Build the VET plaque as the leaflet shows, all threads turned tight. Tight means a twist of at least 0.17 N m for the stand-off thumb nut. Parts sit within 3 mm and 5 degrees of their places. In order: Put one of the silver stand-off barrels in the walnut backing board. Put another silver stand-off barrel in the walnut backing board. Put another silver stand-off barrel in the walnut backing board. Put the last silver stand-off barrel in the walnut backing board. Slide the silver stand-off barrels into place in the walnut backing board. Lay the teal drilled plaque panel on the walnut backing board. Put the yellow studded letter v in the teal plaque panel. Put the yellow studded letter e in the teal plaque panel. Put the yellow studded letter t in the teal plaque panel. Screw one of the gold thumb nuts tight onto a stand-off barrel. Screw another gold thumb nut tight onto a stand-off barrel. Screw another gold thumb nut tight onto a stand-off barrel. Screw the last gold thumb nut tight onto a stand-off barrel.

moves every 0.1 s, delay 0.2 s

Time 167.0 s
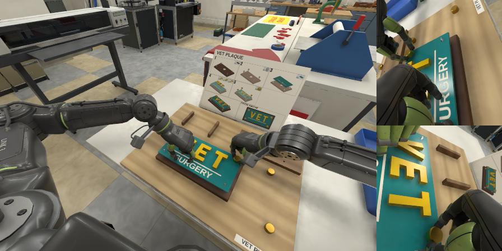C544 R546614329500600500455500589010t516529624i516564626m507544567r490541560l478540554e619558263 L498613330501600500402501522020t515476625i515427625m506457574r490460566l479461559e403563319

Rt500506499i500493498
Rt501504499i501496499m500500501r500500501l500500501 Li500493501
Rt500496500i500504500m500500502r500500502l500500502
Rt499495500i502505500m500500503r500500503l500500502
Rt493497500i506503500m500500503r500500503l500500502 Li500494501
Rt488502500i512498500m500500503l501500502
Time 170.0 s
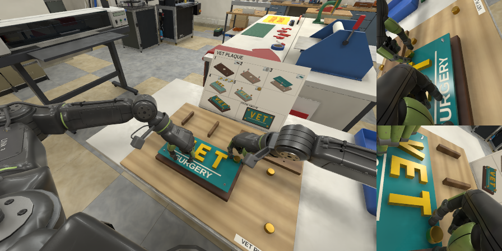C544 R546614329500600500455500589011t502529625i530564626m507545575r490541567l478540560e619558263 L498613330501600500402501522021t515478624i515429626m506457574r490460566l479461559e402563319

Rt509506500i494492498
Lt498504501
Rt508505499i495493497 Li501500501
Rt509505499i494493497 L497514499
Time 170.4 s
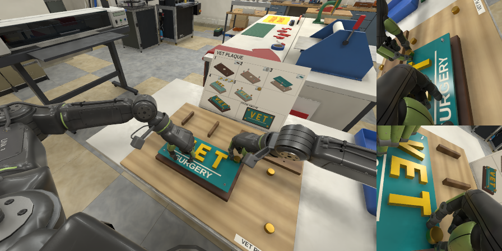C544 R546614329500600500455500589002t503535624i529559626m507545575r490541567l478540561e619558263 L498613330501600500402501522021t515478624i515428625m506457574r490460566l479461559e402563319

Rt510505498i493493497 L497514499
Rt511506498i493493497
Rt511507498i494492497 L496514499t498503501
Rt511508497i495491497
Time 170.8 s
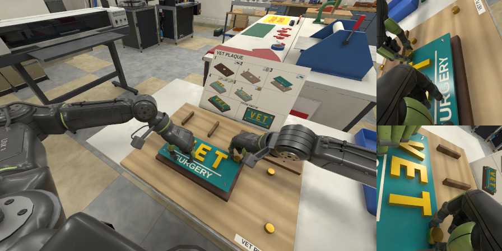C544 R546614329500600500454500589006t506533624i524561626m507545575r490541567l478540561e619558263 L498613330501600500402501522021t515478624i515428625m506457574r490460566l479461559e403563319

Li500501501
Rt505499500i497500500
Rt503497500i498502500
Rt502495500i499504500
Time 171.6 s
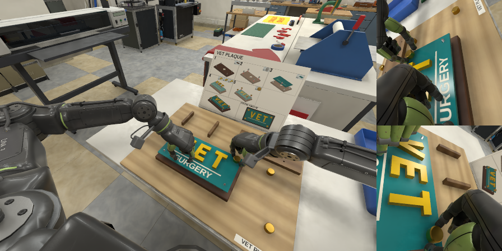C544 R546614329500600500455500589016t517525624i515568626m507545575r490541567l478540561e619558263 L498613330502600500402501522021t515478625i515429626m506457574r490460566l479461559e402563319

Rt491508500i509492499
Rt500509500i501491499 Lt497501500
Rt506511499i495490498 Li500502500
Rt508510499i494490498
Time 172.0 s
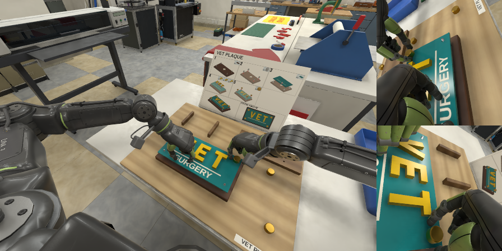C544 R546614329500600500455500589008t500530625i531562626m507545575r490541567l478540561e619558263 L498613330501600500402501522021t515478624i515428625m506457574r490460566l479461559e402563319

Rt508506500i495492498 Li500503501
Rt509505499i495493497
Rt509505499i494494497 Lt498501501i501504501
Rt510505498i493494497
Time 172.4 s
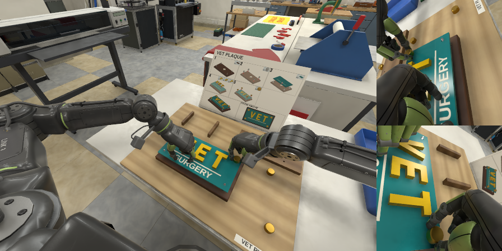C544 R546614329500600500454500589002t503535625i529558626m507545575r490541567l478540561e619558263 L498613330501600500402501522021t515478624i515428625m506457574r490460566l479461559e403563319

Rt510506498i493493497
Rt510507498i493492497
Rt509508497i494491497 Lt498500500
Rt508509497i496490497
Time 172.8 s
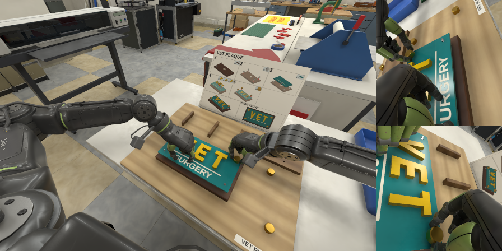C544 R546614329500600500454500589007t509532625i523562626m507545575r490541567l478540561e619558263 L498613330501600500402501522021t515478625i515429626m506457574r490460566l479461559e402563319

Rt506509497 Li501504499
Rt502498500i498501500
Rt501495500i499504500
Rt500495500i500504500
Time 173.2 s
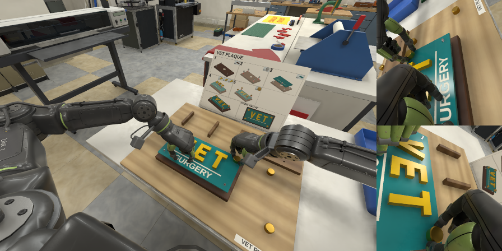C544 R546614329500600500455500589009t516530625i515564626m507545575r490541567l478540561e619558263 L498613330502600500402501522021t515478624i515429626m507457574r490460566l479461559e402563319

Rt494497500i505503500
Rt487501500i511499500 Lt498499501i501505500
Rt484505500i515495500
Rt488508499i511492499
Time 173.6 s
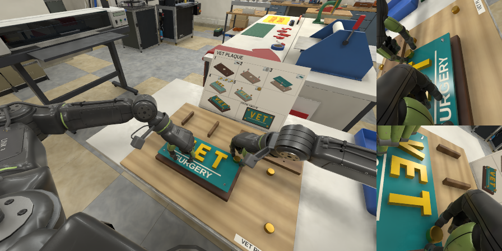C544 R546614329500600500455500589016t516525625i516568626m507545575r490541567l478540561e619558263 L498613330501600500402501522021t515478624i515428625m506457574r490460566l479461559e402563319

Rt496508500i504492499 Lt498499500
Rt504510499i497491498
Rt508510499i494490498 Li501506499
Rt509506499i495492498
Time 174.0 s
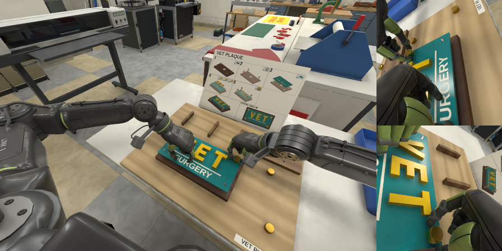C544 R546614329500600500455500589006t500532624i531560626m507545575r490541567l478540561e619558263 L498613330501600500402500522020t515478625i515428626m506457574r490460566l479461559e403563319

hold
Rt508504499i495493497
Rt509505499i494494497
Rt510505498i493494497 Lt498498499i501507499
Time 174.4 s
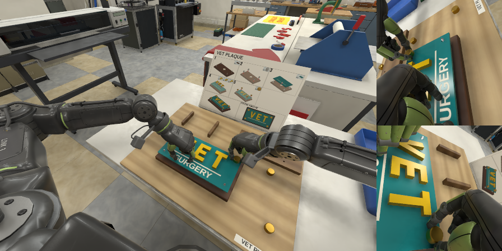C544 R546614329500600500454500589002t504535624i528559626m507545575r490541567l478540561e619558263 L498613330501600500402501522020t515478625i515428625m506457574r490460566l479461559e403563319

Rt510506498i493493497
Rt510507497i494492497
Rt509508497i495491497
Rt508509497 Lt498497500
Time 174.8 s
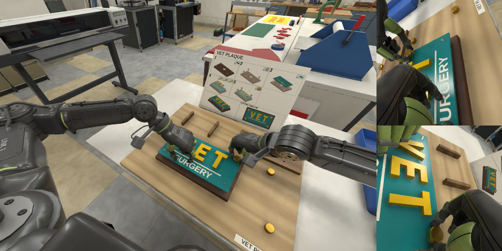C544 R546614329500600500454500589007t509532624i522562626m507545575r490541567l478540561e619558263 L498613330501600500402501522021t515478624i515429625m506457574r490460566l479461559e403563319

Rt504499500i498501500
Rt502496500i499504500 Lt498496500
Rt501495500i499504500
Rt497496500i502503500 Li502508500
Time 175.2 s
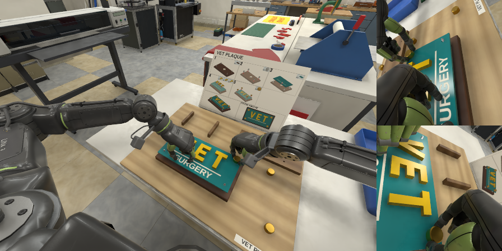C544 R546614329500600500454500589010t516530624i516564626m507545575r490541567l478540561e619558263 L498613330501600500402501522021t515478624i515429625m506457574r490460566l479461559e402563319

Rt490499500i508500500
Rt485504500i514496500 Lt499495500
Rt485507500i514493500
Rt492508500i507492500 Lt499495500
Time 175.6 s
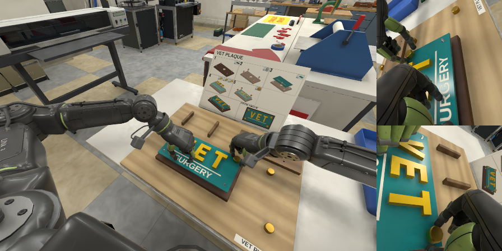C544 R546614329500600500455500589017t513525624i518568626m507545575r490541567l478540561e619558263 L498613330502600500402501522021t515478624i515429626m506457574r490460566l479461559e402563319

Rt501509500i500491499
Rt507511499i494490497
Rt508510499i494490497
Rt508505500i495493498 Lt501496499i501508498
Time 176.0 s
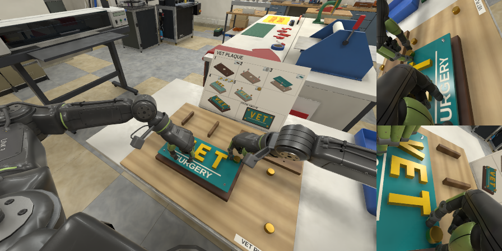C544 R546614329500600500455500589004t500533624i531559626m507545575r490541567l478540561e619558263 L498613330502600500402502522020t514477625i515429626m506457574r490460566l479461559e402563319

Ri495493498
Rt509504499i494493497
Rt510505498i494493497
Rt511505498i494493497
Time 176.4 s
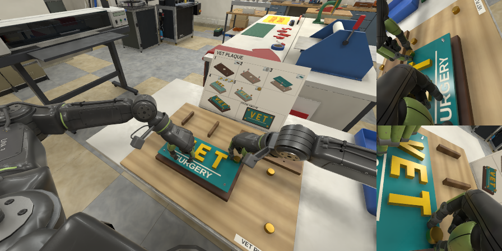C544 R546614329500600500455500589002t504535625i528559626m507545575r490541567l478540561e619558263 L498613330502600500402501522020t514478624i515429625m506457574r490460566l479461559e402563319

Rt511507498i494492497 Lt502495500
Rt511508497i494491497
hold
Rt507510497i498490497 Li500509499
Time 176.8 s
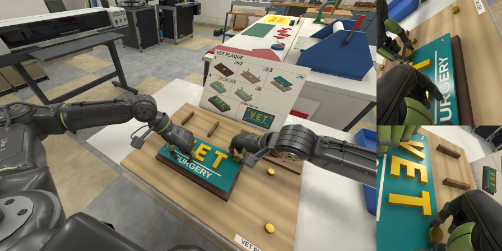C544 R546614329500600500454500589008t510531625i521563626m507545575r490541567l478540561e619558263 L498613330501600500402501522020t514478624i515429625m506457574r490460566l479461559e402563319

Rt503497500i498502500
Rt501495500i498505500 Lt503495500
Rt499495500i500504500
Rt493497500i506502500
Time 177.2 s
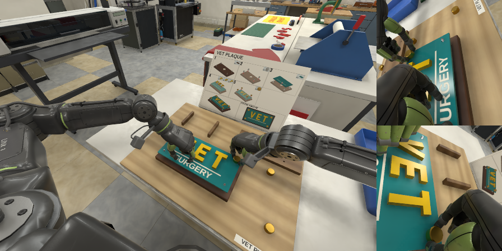C544 R546614329500600500455500589011t517529624i516564626m507545575r490541567l478540561e619558263 L498613330501600500403501522020t513478624i515429625m506457574r490460566l479461559e402563319

Rt487502500i513498500 Lt504495500
Rt484506500i515494500
Rt489508500i510492499 Lt505494500i501509499
Rt497509500i502491499
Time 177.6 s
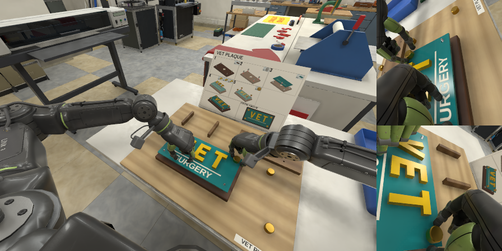C544 R546614329500600500455500589016t510525625i521568626m507545575r490541567l478540561e619558263 L498613330501600500403501522020t513478624i515429625m506457574r490460566l479461559e402563319

Rt505510499i496490498
Rt508511499i494489498
Rt509506500i495492498 Lt506495499
Rt508505499i495493497 Li501509498
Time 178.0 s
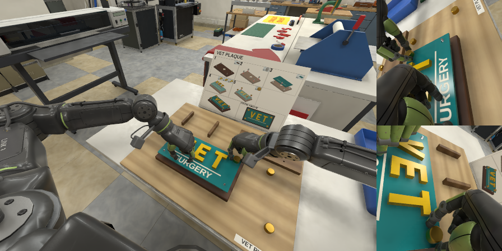C544 R546614329500600500455500589002t502535625i530559626m507545575r490541567l478540561e619558263 L498613330501600501403501523020t514477625i515429626m506457574r490460566l479461559e403563319

Rt509505499i494493497
Rt509505498i493493497 Lt506494500
Rt510505498i493493497 Li501509498
Rt511506498i493492497 Lt507494500
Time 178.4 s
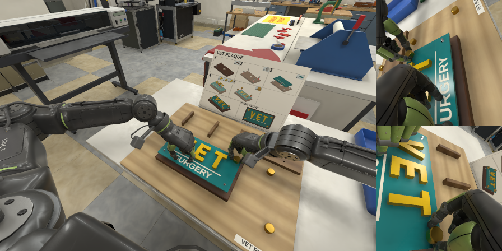C544 R546614329500600500454500589004t505534625i527560626m507545575r490541567l478540561e619558263 L498613330501600500403501523020t514478624i515429625m506457574r490460566l479461559e403563319

Rt511508498i494491497
Rt510509497i495491497 Li499495501
Rt509511497 Lt505500501i499492502
Rt504500500i498501500 Li499491502
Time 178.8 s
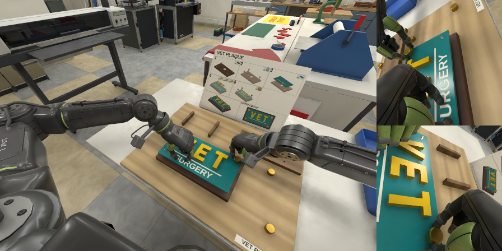C544 R546614329500600500455500589010t512529625i518563626m507545575r490541567l478540561e619558263 L498613330499600501402499522011t516473624i516437623m506457574r490460566l479461559e403563319

Rt503496500i500504500 Lt504501501i499490502
Rt501496500i499505500 L499513496499500499500t504502501i499489502
Rt497497499i504503499 Li499488502
Rt489501500i510500500 Lt503503501i498488502
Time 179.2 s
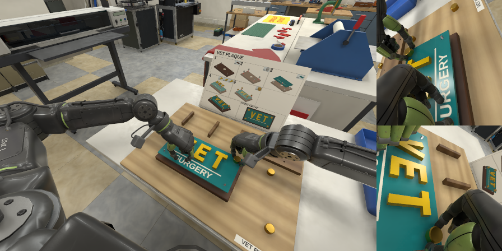C544 R546614329500600500455500589014t517526625i515566626m507545575r490541567l478540561e619558263 L497613330500600501402499522013t516474624i516435624m506457574r490460566l479461559e403563319

Rt485505500i515495500 Lt503504501i498488502
Rt486507500i513493500 Li498487502
Rt494508499i506492499 Lt503505501
Rt502510499i498491498 Li498486502
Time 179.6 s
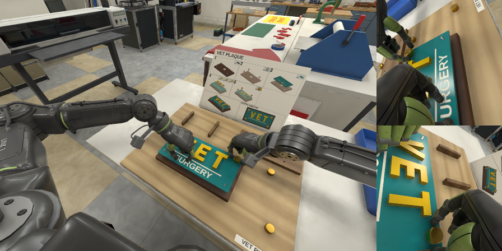C544 R546614329500600500455500589013t504527625i528565626m507545575r490541567l478540561e619558263 L498613330500600501403500522014t516474624i515433624m506457574r490460566l479461559e403563319

Rt508511499i494489498 Lt503506501i498485502
Rt509507500i494492499 Lt503506502
Li498484502
Rt509505499i495494497 Lt503507502i499484502
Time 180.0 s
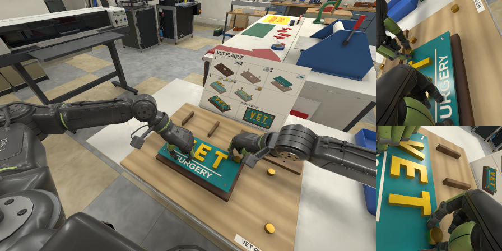C544 R546614329500600500455500589001t502535624i529557626m507545575r490541567l478540561e619558263 L498613330501600501403501522015t516475624i515433625m506457574r490460566l479461559e403563319

Rt509506499i494494497 Li499485501
Rt510506498i494494497 Lt503508501
Rt511507498i494493497
Rt510508497i494492497 Lt502508501
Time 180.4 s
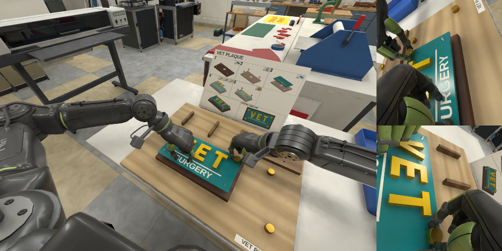C544 R546614329500600500454500589006t506532625i525560626m507545575r490541567l478540561e619558263 L498613330501600501402501522018t516475625i515428626m506457574r490460566l479461559e403563319

Rt510509497i495492497 Lt502509501
Ri496491497 Li499489501
Rt504499500i497501500 Li499490501
Rt502497500i498503500 Lt502509501i499491501
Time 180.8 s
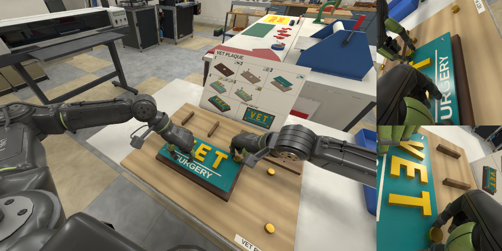C544 R546614329500600500454500589009t514530625i517563626m507545575r490541567l478540561e619558263 L498613330501600501402501522020t516476624i515426626m506457574r490460566l479461559e403563318

Rt501495500i499505500 Li499491501
Rt498496500i501504500 Lt502509501i499492501
Rt492498500i508501500
Rt486503500i514497500 Lt502509501i500492501
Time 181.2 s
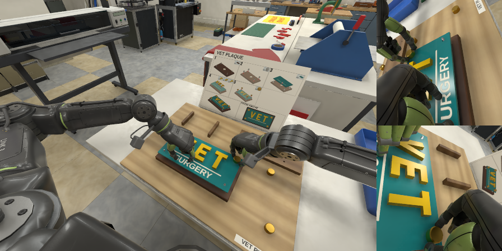C544 R546614329500600500455500589015t517526625i515567626m507545575r490541567l478540561e619558263 L498613330502600501402501522020t515476624i515427626m506457574r490460566l479461559e402563319

Rt485507500i515493500 Li500493501
Rt490508499i508492499
Rt499509499i500491499
Rt506510499i495490498
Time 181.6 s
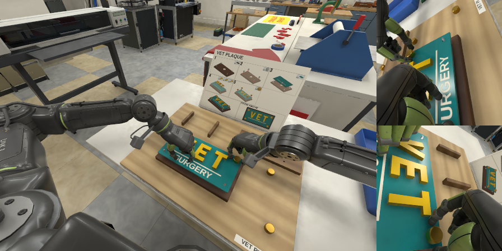C544 R546614329500600500455500589011t501529625i530564626m507545575r490541567l478540561e619558263 L498613330502600501402502522021t516478624i515427626m506457574r490460566l479461559e402563318

Rt508510499i494490498 L497514497t501506501i500494501
Rt508506500i495493498 Li500495501
Rt508505500i495494498 Lt501505501
Rt509505499i495494497 Lt500504501i500496501
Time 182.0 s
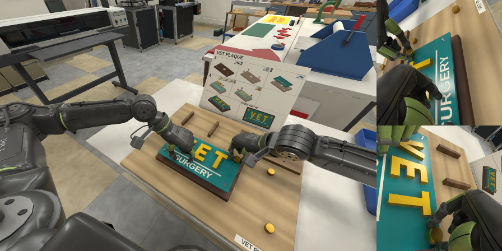C544 R546614329500600500455500589001t503535624i528558626m507545575r490541567l478540561e619558263 L498613330502600501402502522023t516480624i515427626m506457574r490460566l479461559e402563318

Rt510505498i495494497
Rt511506498i494494497 Lt500503501
Rt511507497i493493497 Li500497500
Rt510508497i493492497 Lt500502501
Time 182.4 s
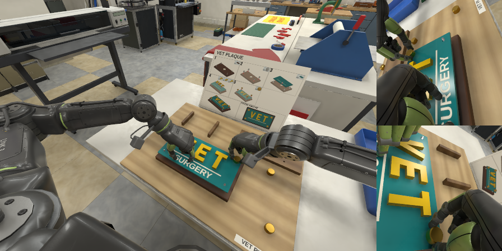C544 R546614329500600500454500589006t507532625i525561626m507545575r490541567l478540561e619558263 L498613330502600501402501522023t516480625i515427626m506457574r490460566l479461559e402563319

Rt509509497 Lt500502501
Lt500501501i501499501
Rt503498500i499502500
Rt502495500i499505500 Li501500500
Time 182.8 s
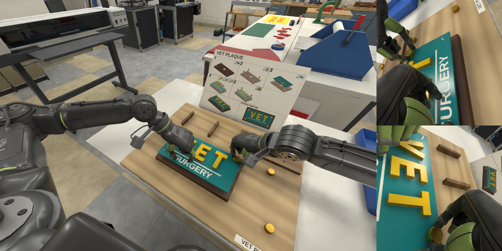C544 R546614329500600500454500589010t515530624i516563626m507545575r490541567l478540561e619558263 L498613330501600501402501522022t515479625i514426625m506457574r490460566l479461559e402563319

R500499500t500495500
Rt494497500i504503500 Lt499500500i500501500
Rt487501500i511499500
Rt484506500i515495500
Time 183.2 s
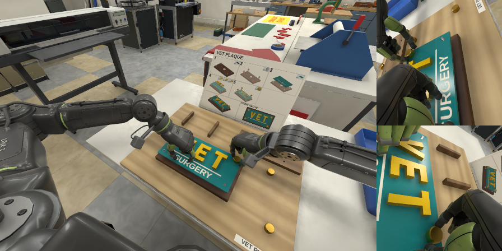C544 R546614329500600500455500589016t517525624i515567626m507545575r490541567l478540561e619558263 L498613330500600501402500522022t515479625i515426625m506457574r490460566l479461559e403563319

Rt488508500i512492500 Lt500499500i501502501
Rt496509500i504492500
Rt504510499i497490498 Lt499498499i501503500
Rt508511499i494489497
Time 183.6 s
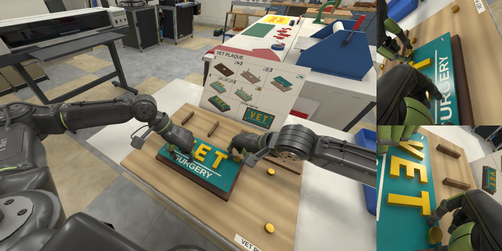C544 R546614329500600500455500589008t500530625i531562626m507545575r490541567l478540561e619558263 L498613330501600501402501522023t515479625i514427626m507457574r490460566l479461559e403563319

Rt509506500i495492498 Lt499497500
Rt508505500i495493498 Lt500496500i502504500
Rt509505499i495494498 Lt500495500
Rt509505498i494494497
Rt510505498i493494497 Lt499494500
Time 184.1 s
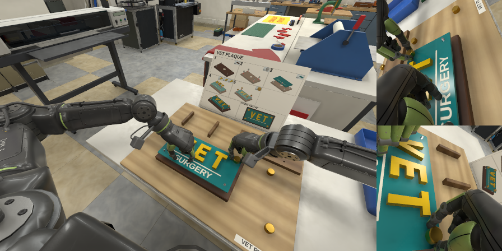C544 R546614329500600500455500589002t503535625i528559626m507545575r490541567l478540561e619558263 L498613330502600501402501522023t515480624i515427626m506457574r490460566l479461559e402563319

Rt511506498i493493497 Li501505500
Rt511507498i494492497 Li501506500
Rt510509497i495491497 Lt499494499
Rt509510497 Lt499493499
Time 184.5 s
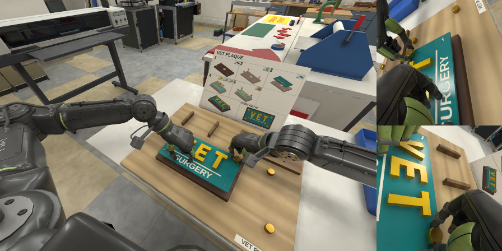C544 R546614329500600500454500589008t508531625i522562626m507545575r490541567l478540561e619558263 L498613330501600501402501522022t515479625i515427626m506457574r490460566l479461559e402563318

Rt505499500i498501500 Li502507499
Rt503496500i499504500
Rt502495500i499505500
Rt497497500i502503500 Li501507499
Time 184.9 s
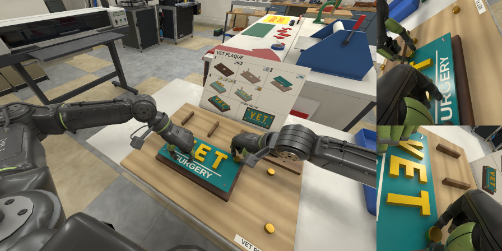C544 R546614329500600500455500589011t516529625i515564626m507545575r490541567l478540561e619558263 L498613330502600501402502522020t515477624i515428626m506457574r490460566l479461559e402563318

Rt490500500i509500500
Rt485504500i514496500 Li501507499
Rt485507500i514493500
Rt492508499i507492499
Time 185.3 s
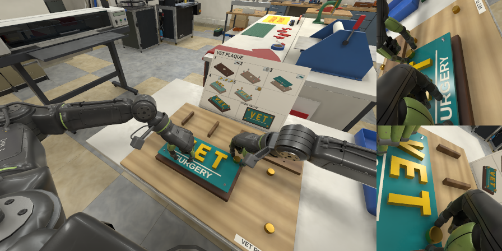C544 R546614329500600500455500589017t513525625i518568626m507545575r490541567l478540561e619558263 L498613330502600501402501522019t514477624i515429625m506457574r490460566l479461559e402563319

Rt501510499i500491498 Li501507499
Rt507511499i494490498
Rt508510499i494490498
Rt508505500i495493498
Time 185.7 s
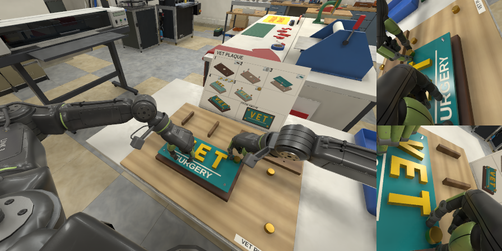C544 R546614329500600500455500589004t500533624i531559625m507545575r490541567l478540561e619558263 L498613330501600501402501522019t514477624i515429625m506457574r490460566l479461559e402563319

Rt509505499 Lt501495500
Rt510504499i495494497
Rt510505498i493494497
Rt511506498i493493497 Lt502496500
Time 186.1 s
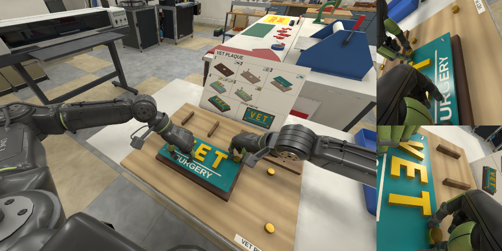C544 R546614329500600500454500589003t504535625i528559626m507545575r490541567l478540561e619558263 L498613330501600501402501522019t514477624i515429625m506457574r490460566l479461559e402563319

Rt510507497i493492497
Rt509508497i494491497 Lt502497500
Rt508509497
Rt507510497
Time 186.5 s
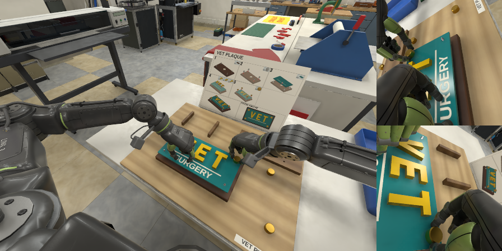C544 R546614329500600500454500589009t511530625i521563626m507545575r490541567l478540561e619558263 L498613330501600501402501522018t514476624i515430625m506457574r490460566l479461559e403563319

Rt503498500i499503500 Lt502497500i501505500
Rt501495500i499505500
Rt498495500i500505500
Rt493497500i506502500 Lt502497500
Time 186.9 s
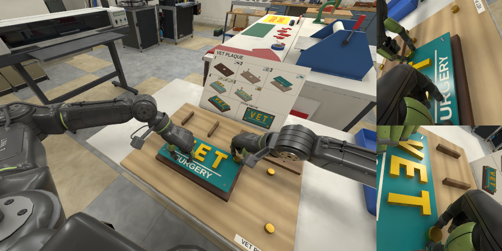C544 R546614329500600500455500589010t517529624i515564626m507545575r490541567l478540561e619558263 L498613330501600501402501522018t514476624i515430625m506457574r490460566l479461559e402563319

Rt486502500i512498500
Rt485507500i515494500 Li500504500
Rt489508500i510492500
Rt498509500i503492499 Lt503498500i500503500
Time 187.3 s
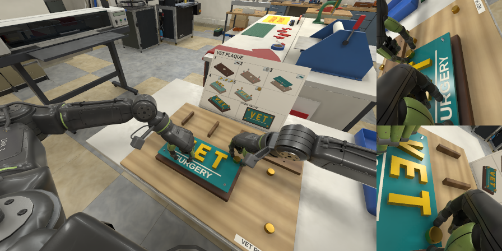C544 R546614329500600500455500589016t510525624i521567626m507545575r490541567l478540561e619558263 L498613330501600501402501522018t515477624i516431625m506457574r490460566l479461559e402563319

Rt505510499i496490498
Rt508510499i494490498 Li500502500
Rt508506499i495493498
Rt508505500i495493498
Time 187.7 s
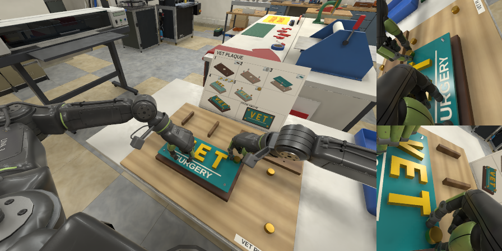C544 R546614329500600500455500589002t502535624i530558625m507545575r490541567l478540561e619558263 L498613330501600501403501522018t514477624i515431625m506457574r490460566l479461559e402563319

Rt509505499i495494497 Li500501500
Rt509505498i494494497
Rt510506498i493494497
Rt511506498i493493497 Lt504498500i500501500
